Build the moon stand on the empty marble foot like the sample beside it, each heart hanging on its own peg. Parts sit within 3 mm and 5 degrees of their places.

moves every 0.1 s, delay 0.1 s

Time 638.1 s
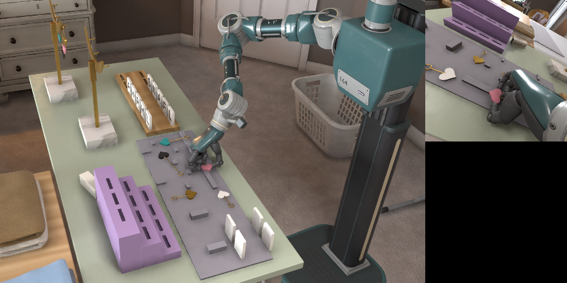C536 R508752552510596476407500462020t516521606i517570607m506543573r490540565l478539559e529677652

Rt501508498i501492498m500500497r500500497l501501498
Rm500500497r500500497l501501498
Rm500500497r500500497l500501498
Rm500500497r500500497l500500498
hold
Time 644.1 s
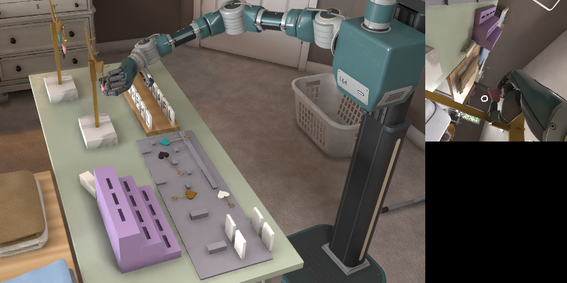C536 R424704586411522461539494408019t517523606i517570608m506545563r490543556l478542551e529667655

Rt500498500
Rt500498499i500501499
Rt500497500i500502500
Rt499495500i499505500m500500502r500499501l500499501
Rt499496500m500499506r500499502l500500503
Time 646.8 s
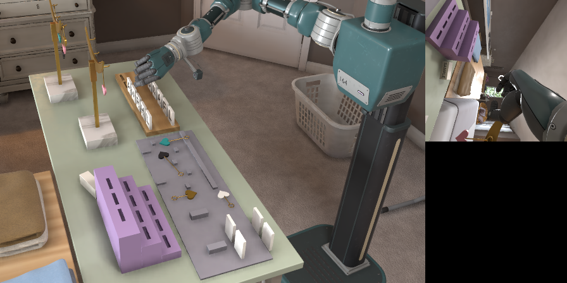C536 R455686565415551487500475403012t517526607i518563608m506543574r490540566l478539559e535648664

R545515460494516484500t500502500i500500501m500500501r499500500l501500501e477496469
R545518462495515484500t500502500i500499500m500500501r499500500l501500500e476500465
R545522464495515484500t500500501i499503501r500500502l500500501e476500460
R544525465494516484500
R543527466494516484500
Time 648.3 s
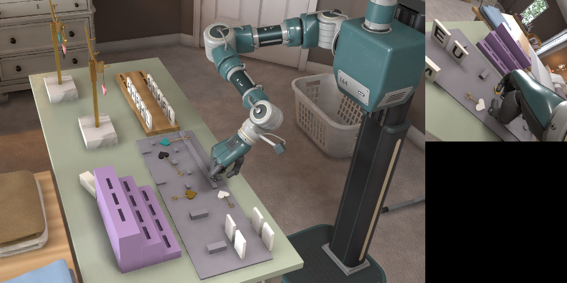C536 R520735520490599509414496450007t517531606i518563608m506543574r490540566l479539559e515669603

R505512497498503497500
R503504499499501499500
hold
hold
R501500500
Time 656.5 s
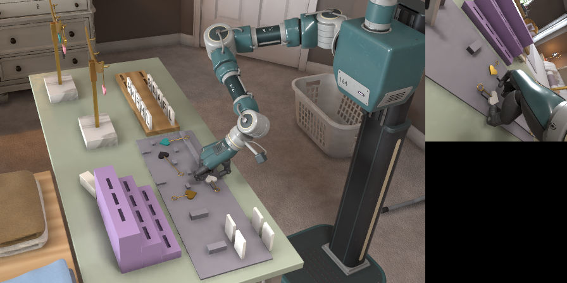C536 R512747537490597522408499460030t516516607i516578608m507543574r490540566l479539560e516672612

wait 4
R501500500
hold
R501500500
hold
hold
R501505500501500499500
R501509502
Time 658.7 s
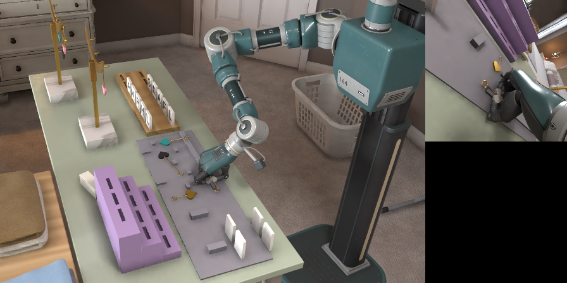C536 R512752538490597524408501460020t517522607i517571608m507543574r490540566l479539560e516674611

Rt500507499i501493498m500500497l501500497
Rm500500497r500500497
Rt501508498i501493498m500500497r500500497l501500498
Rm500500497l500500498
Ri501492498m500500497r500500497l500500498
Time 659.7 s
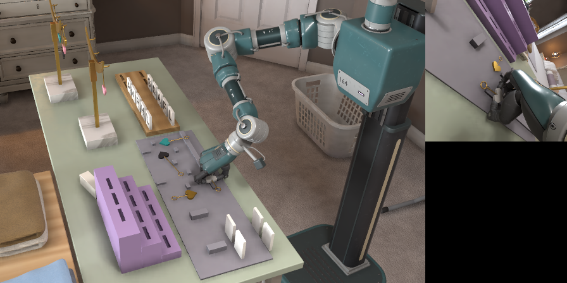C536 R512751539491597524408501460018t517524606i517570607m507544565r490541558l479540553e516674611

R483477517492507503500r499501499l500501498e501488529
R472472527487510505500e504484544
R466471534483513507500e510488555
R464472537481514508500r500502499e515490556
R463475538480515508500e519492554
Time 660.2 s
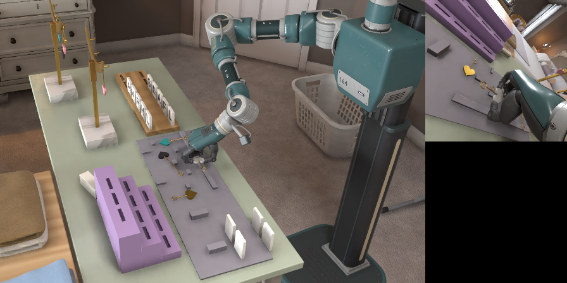C536 R499739548486599507404488475018t517524606i517570607m507545563r490541557l478542551e518668630

R463476538479515508500e522494549
R464477539480515508500e524496545
R464477540480516509500e524497539
R465478540480516509500e523495534
R465477539479515509500
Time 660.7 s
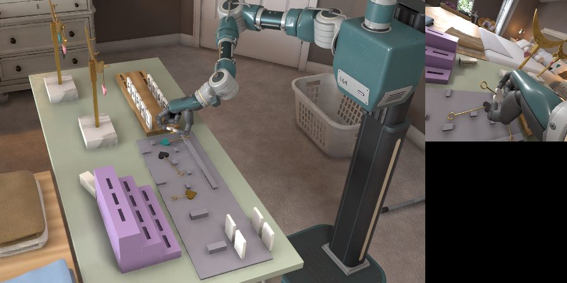C536 R478726568470592476405472511018t517524606i517570607m507545563r490543556l478542551e529665655

R465476539479515508500
R466478540480516508500
R467477540480516508500
R467477539480515509500
R467477539480515509500
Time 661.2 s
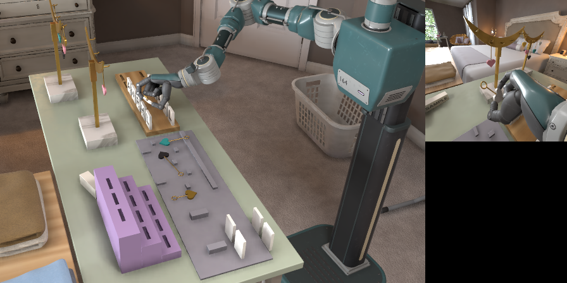C536 R457714588448573455417472548018t517524606i517570607m507545563r490543556l478542551e538663668

R467477538479516508500e505497505
R467476538479516508500e501497501
R467476536480515508500e499499499
R471480531483513508500e497502497
R475482525485512507500e494506494
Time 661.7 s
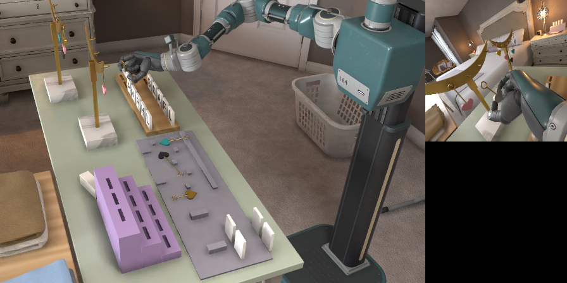C536 R437700608426545450439486578018t517524606i517570607m507545563r490543556l478542551e541662670

R475483521486511506500e495516493
R473484520487510505500e494524490
R473487518488510504500e493525487
R480490513491508504500e493517488
R488493507494504503500e494510491
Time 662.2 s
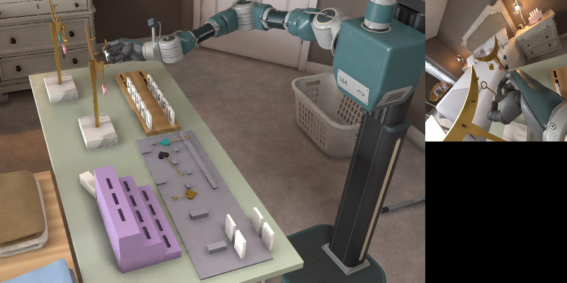C536 R420691620414525457456503590018t517524606i517570607m507545563r490543556l478542551e538670666

hold
hold
R502499499500501500500
hold
hold
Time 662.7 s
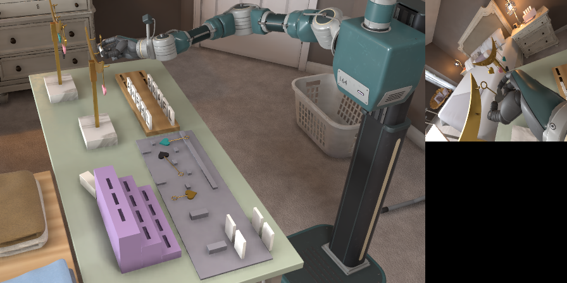C536 R417689622411521459460507591018t517524606i517570607m507545563r490543556l478542551e537672664

hold
hold
R502497499
hold
hold
hold
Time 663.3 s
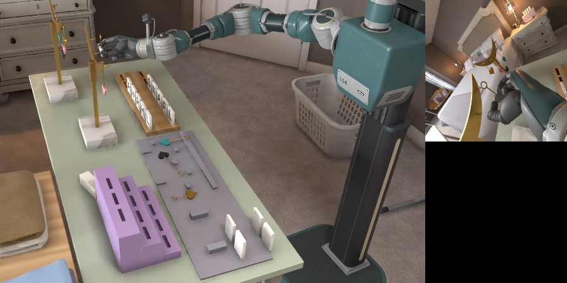C536 R417689621411521459460508591018t517524606i517570607m507545563r490543556l478542551e537672664

R499499498501500501500
R496499497501501502500e497510493
R493500495500501502500
R491501495
R491501495500500501500e494511488
R493501496
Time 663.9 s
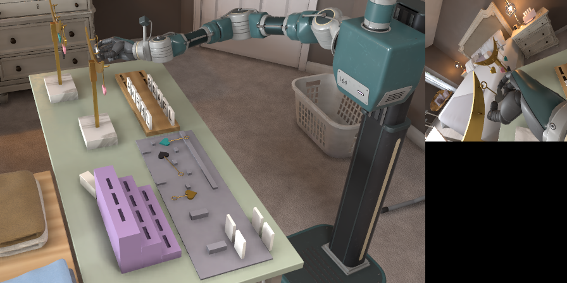C536 R413689620410520460460506592018t517524606i517570607m507545563r490543556l478542551e535676660

R495502497
R497500498e497507493
R499500499
hold
hold
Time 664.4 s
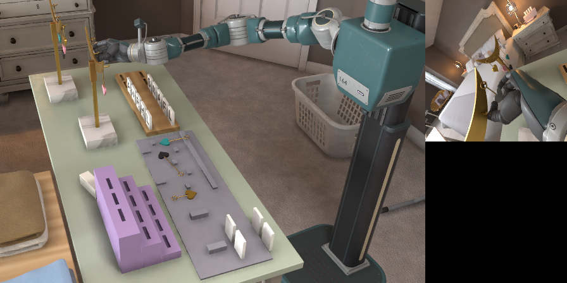C536 R410691619410519460460506592018t517524606i517570607m507545563r490543556l478542551e533680656

hold
hold
R501501500t501506499i501494499e500506497
R501501500500501501500t500502500i500498500
Rt500499500i500501500
hold
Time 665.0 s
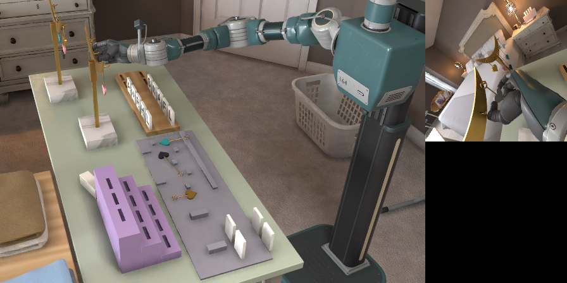C536 R410691619410518461461506592019t517524606i517571608m507545563r490543556l478542551e533681656

Rt500498499i500501499
Rt500497500i500502499
Rt498495500i499504500m500500502r500499501l500499501
Rt499496500m500499506r500500503
Rm500498507r500499504l500499504
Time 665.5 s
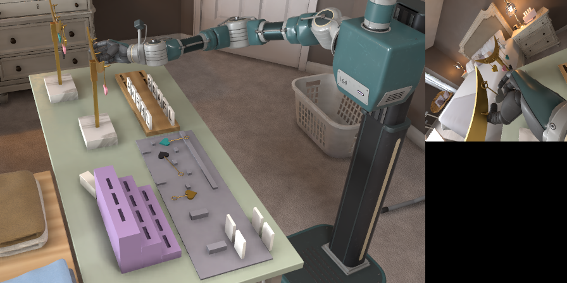C536 R410691619410518461461506592026t516519606i516575607m507544564r490543557l478541551e533681656

Ri500501500m500499507r500497504
Rt500499500m500500505r500498506l501499506
Rr500500504l501500503
Rm500501502r500501503l500500503
Rr500500502l500500502
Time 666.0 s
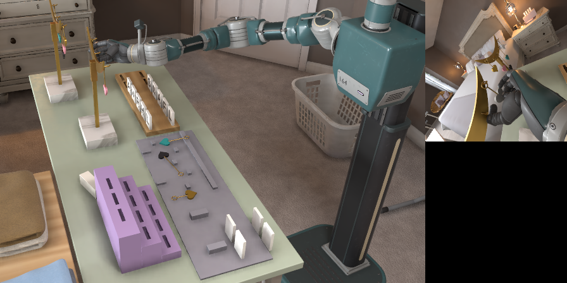C536 R410691619410518461461506592027t516517606i516577607m507543573r490541564l478540557e533681656

Rl501499502
R502499499
R505499500r500500501
R508500502e505503504
R516503504501499499500e510505510
R525507502503498497500t500501500e516505516
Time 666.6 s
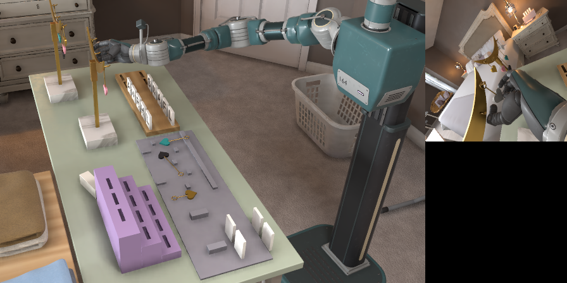C536 R412691619410519461461506592028t516517606i516577607m507544574r490540566l479539560e534682657

R536512497506496494500t500503500i500497500r500500499e521504521
R544516489508494491500t500501500i500499500r500499500e523503522
R547519477511493489500e518499518
R546521466513491488500
R543523458514490486500
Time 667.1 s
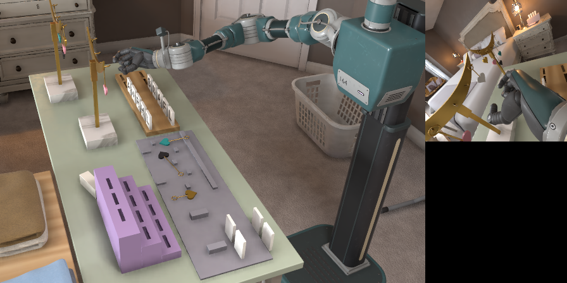C536 R433700614418537457453498588026t516519606i516575607m507544574r490540566l479539560e544683667

R540523454514491485500r500501500
R537523450514491485500e491510487
R535522448514490486500e487513480
R534520447513490486500e485516475
R534520446513490486500e483518469
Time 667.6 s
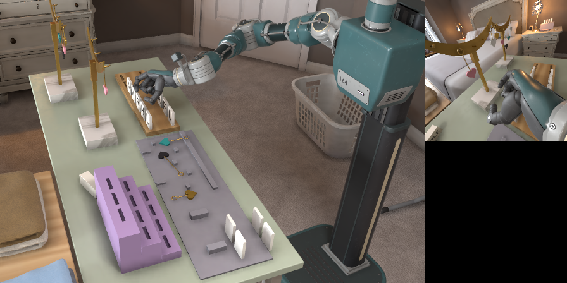C536 R455714590439567458437490577026t516519606i516576607m507544574r490540566l479539560e542686663

R533520445514491486500e482519463
R532519445514491486500e481519457
R532518444514490485500e480514454
R532518444514490485500e480509451
R531518444514491486500e483508446
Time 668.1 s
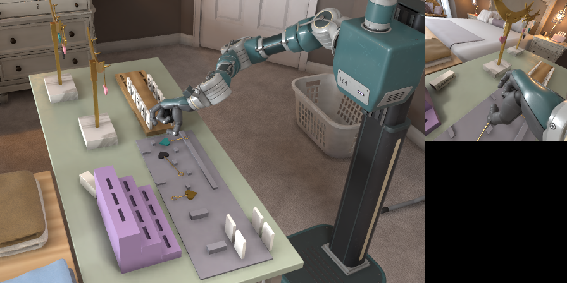C536 R474725561466589471422490562026t516519606i516576607m507544574r490540566l479539560e532696642

R530519444513491486500e487508443
R529519445513491487500e492507442
R529519448513492487500e496505443
R526519454511493489500e500504449
R521518462509494491500e502503457
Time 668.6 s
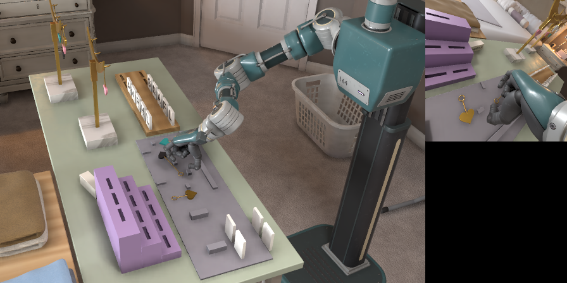C536 R491736533492599492411496546026t516519606i516576607m507544574r490540566l479539560e527700611

R515514474506496494500
R509508484503497496500
R505504493
hold
R501500499500500500500
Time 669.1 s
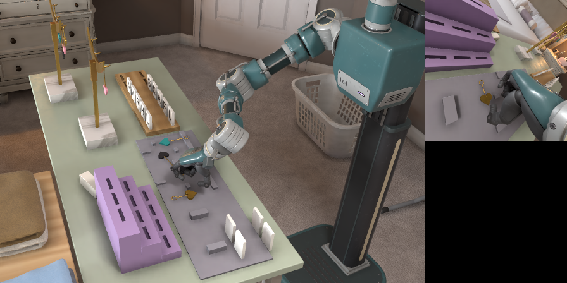C536 R497742524500600500409500541026t516519606i516576607m507544574r490540566l479539560e529701596

hold
hold
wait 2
R501500501
hold
hold
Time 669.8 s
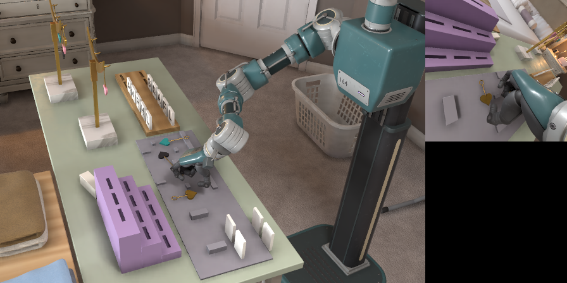C536 R497742524500600500409500541026t516519606i516576607m507544574r490540566l479539560e529701596

hold
R501507500
R500515500499499500500
R500522500499499501500
R500524499
R502519499
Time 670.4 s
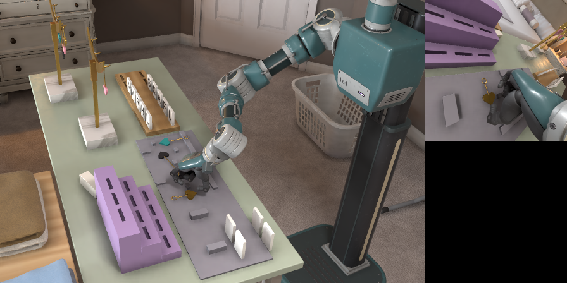C536 R496748524500600499408500540026t516519606i516576607m507544574r490540566l479539560e530703597

R501510499
R501503500
hold
Rt501502500i500498501
Rt502508500i501492501
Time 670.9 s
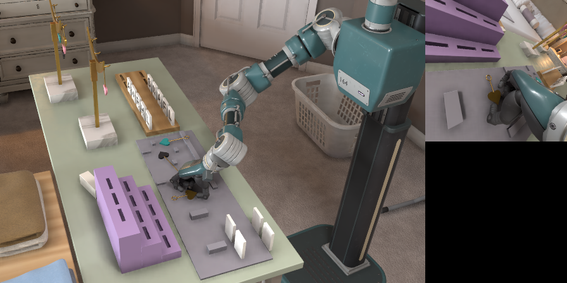C536 R496753524499600498408500540026t516519606i516575607m507544574r490540566l479539560e532705597

Rt501510500i501491501
Rt500502500i500498500m500500499r500500499
Rt500503498i500497498m500500497r500500497l500500498
Rt500505498i501495498
Rm500500497r500500497l501500497
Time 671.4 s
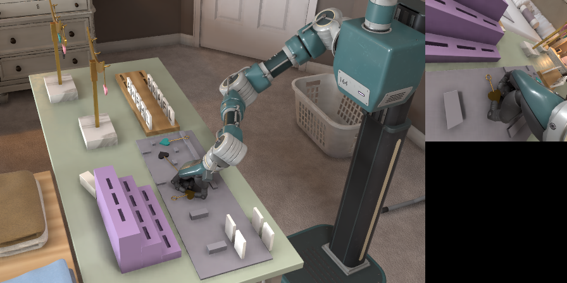C536 R496753524499600499408500540016t517525606i517569606m507544572r490540564l479539558e532705597

Rt501507499i501493499m500500497r500500497
Rt501508498i501493498m500500497r500500497l501500497
Rm500500497r500500497
Ri501492498m500500497r500500497l500500498
Rm500500497l500500498
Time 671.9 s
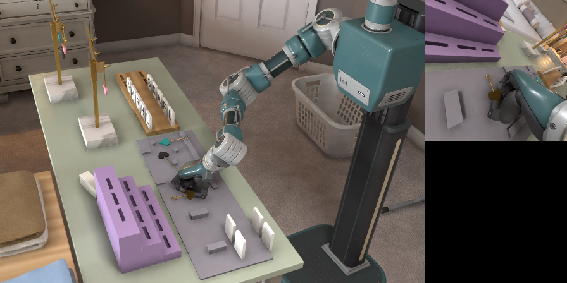C536 R496753524500600499408500540015t517526606i517569607m507544567r490540560l480539554e532705597

R501499500m500500497r500501497
R501497500
R501493500500499500500m500501498l500501499
R500488501500498500500
R497483504500494500500r499501499l500501499e492490510
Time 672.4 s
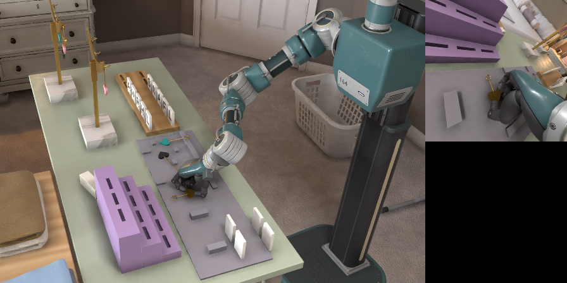C536 R496751524500600499408500539015t517526607i517568608m507545563r491541557l479540552e531705597

R494481507500488500500e490487519
R491482512500480500500e490486530
R490485514500475500500r500502499l500501499e491486537
R489487515500472500500e492485540
R491488514500471501500e495485541
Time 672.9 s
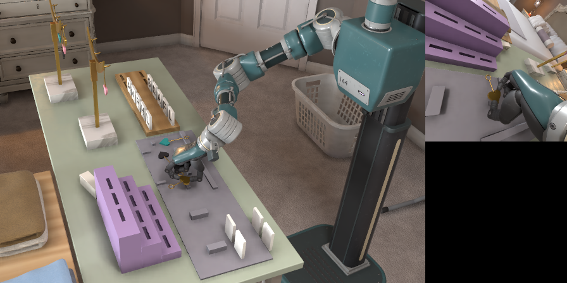C536 R492743529500600499400500508016t517526607i517568608m507545563r490543556l478541551e526699609

R493489515499470501500e498484541
R495489516499470500500
R498490517500470500500
R502492516500470500500
R508495514500470500500
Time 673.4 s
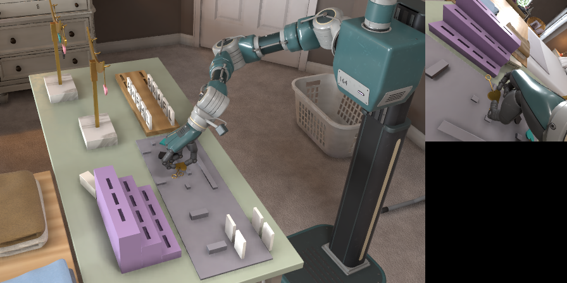C536 R488738538500600499412500453016t517526607i517568608m507545563r490543556l478541551e525690630

R513497512500471500500
R517500508500471500500
R519502504500470500500
R520504501500470500500e501489511
R520506500500470500500
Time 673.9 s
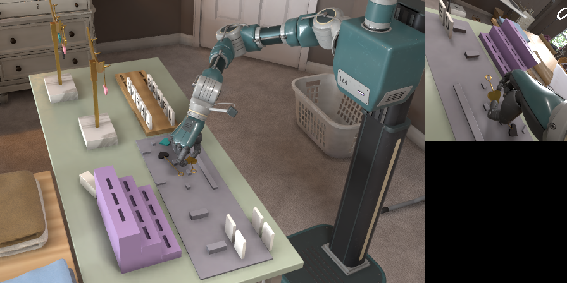C536 R496737543500600499449500414016t517526607i517568608m507545563r490543556l478541551e527684644

R520507499500470500500
R520509497499470500500
R519511496499471500500
R517513496500473500500
R513512497500479501500
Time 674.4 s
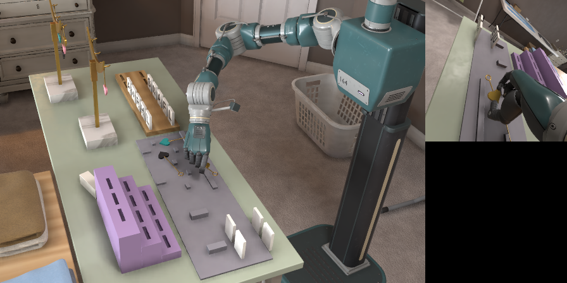C536 R506742542501600499501499400016t517526607i517568608m507545563r490543556l478541551e527682644

R510510498500486501500
R506505499
hold
hold
R501502499501499499500
R500506499502499498500
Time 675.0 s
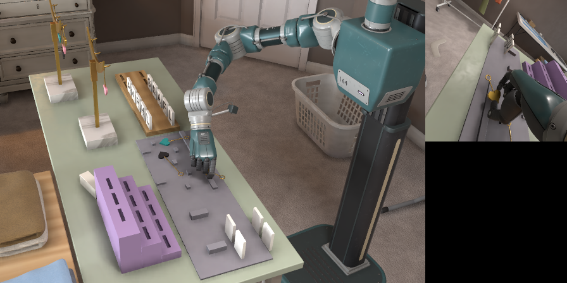C536 R509746542500600499518499402016t517526607i517568608m507545563r490543556l478541551e527684642

R500509499502499498500
R501510500502499498500
R501508500
R501504500t501506498i501494498
Rt500502499i500498499
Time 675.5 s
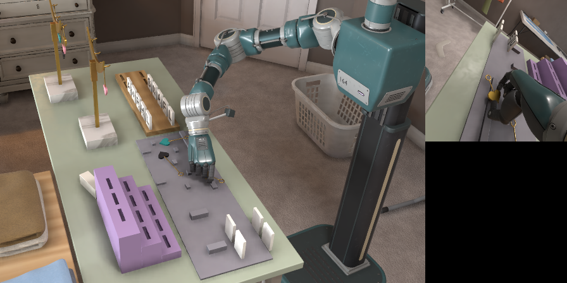C536 R509750542504600502520501402016t517526607i517568608m507545563r490543556l478541551e526686639

R502500499t500499500i500501500
R502500499t500498500
Rt500498500i500502500
Rt500497500i500503500
Rt499496500i499504500
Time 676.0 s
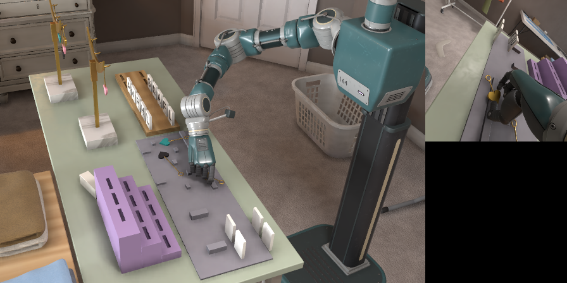C536 R509751542503600502520501402018t517524607i517569608m507545563r490543556l478541551e526686639

Rm500499504r500499502l501498502
Rm500498507r500498506l500498505
Ri500501500m500499507r500498504l500499504
Rm500500505l500499503
Rr500500502l501500502
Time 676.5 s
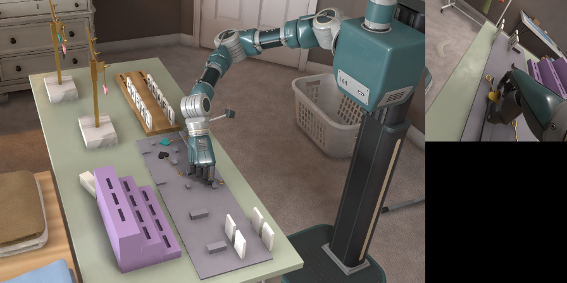C536 R509751542503600502520501402023t516520607i516573608m507543569r490541560l478539555e526686639

hold
Rr500500502
Rl500500501
R501499500r500499501
R501496500
R501493499500502500500t500498500i500501500m500500501r500500502l500500501
R501490499501507501500r500500502l500500502
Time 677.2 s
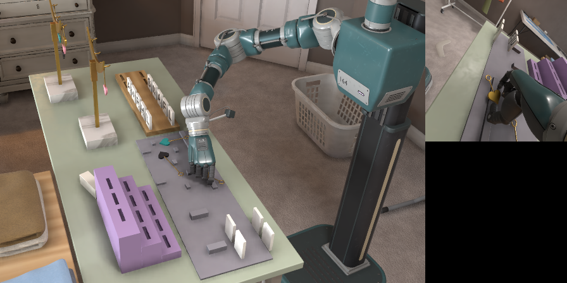C536 R509750542504600502520501402024t516520607i516574608m507544572r490540563l478539557e526686639

R500488500502512502500i500501500m500500502r500500502
R500490500503518503500e499490507
R501493500503524504500r500500501
R501494499503526505500
R501495499503527505500
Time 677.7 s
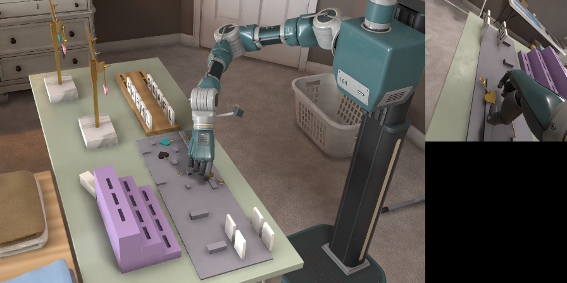C536 R508746542500600505493505400026t516518607i516575608m507544574r490540565l478539559e526683642

R501495499503527505500
R501495499503527505500
R501495499504527505500
R501495499503527506500
R501495499503527506500
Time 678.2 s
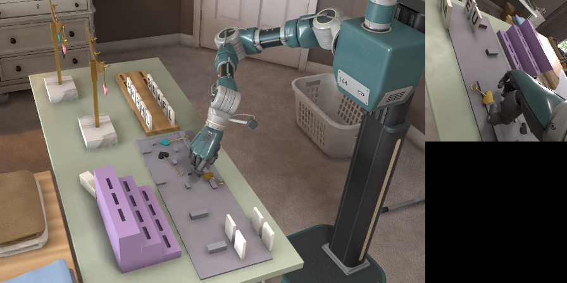C536 R508743542496599512446508416026t516518607i516575608m507544574r490540566l478539559e526686639

R502495499504527505500
R502495499504527505500
R503496499503527505500e496509473
R505497500503526505500
R505498500504524504500
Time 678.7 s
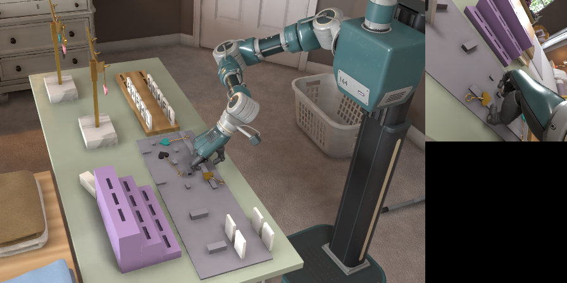C536 R508741542494598520412504453026t516518607i516575608m507544574r490540566l478539559e525693627

R506501500503517503500
R505502500502510502500
hold
R502500500
R502500500
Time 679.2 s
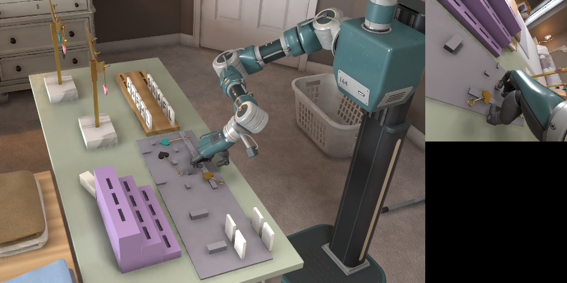C536 R510741543495597525402500479026t516518607i516575608m507544574r490540566l478539559e526697618

hold
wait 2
R501506501
R501514502500500501500
R500522503
R500524503
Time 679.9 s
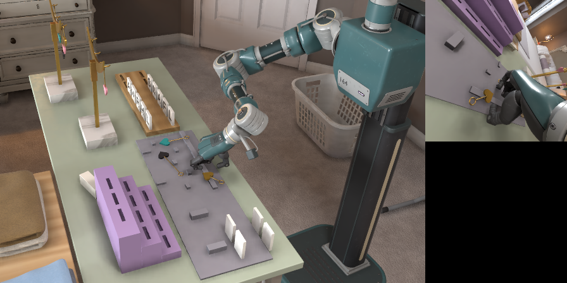C536 R510744543495597525402500479026t516518607i516575608m507544574r490540566l478539559e526698619

R500519503
R501510501500500501500
R501504500
hold
hold
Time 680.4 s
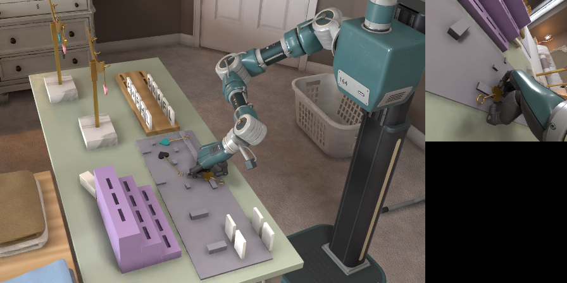C536 R510752544494597525402500479026t516518607i516575608m507544574r490540566l478539559e529701620

Rt500503500i500497500
Rt501509500i501492500
Rt501508500i501496500
Rt500502499i500498499m500500499r500500499
Rt500503498i500496498m500500497r500500497l501500497
Rt500505498i501493497
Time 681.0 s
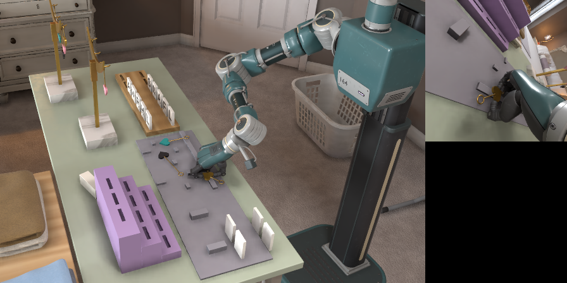C536 R510752544494597525402499479017t517525607i517570608m507544574r490540566l478539559e529701620

Rm500500497r500500497
Rt501507498i501493498m500500497r500500497l501501498
Rt501507498m500500497l501501498
Rt501505499i501495499m500500497r500500497l500500498
Rt500502500i500497500m500500497l500500498
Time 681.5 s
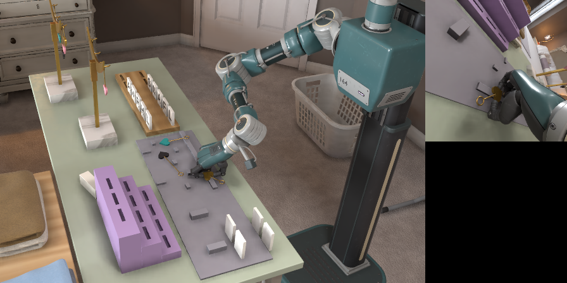C536 R510752544494597525402499479015t517526606i517568607m507544569r490540561l479540555e529701620

Rm500500497r500501497l500500498
R501498500
R501494499m500501499r499501499l500501499e497495500
R500486499498502500500e496493501
R498476498494505501500e497493503
